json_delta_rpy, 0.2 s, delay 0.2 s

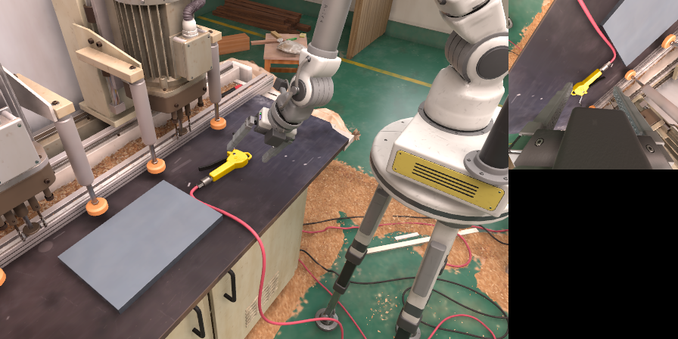R 372 268 136, 55 5 -83, 63 63 46, 80. Camera -55 821 689, 45 -60 -66, -80 -60 0

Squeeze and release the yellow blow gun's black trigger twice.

{"arm": {"position": {"x": 11.2, "y": -4.8, "z": -6.0}, "rotation": {"roll": 4.4, "pitch": 5.2, "yaw": -4.7}}}
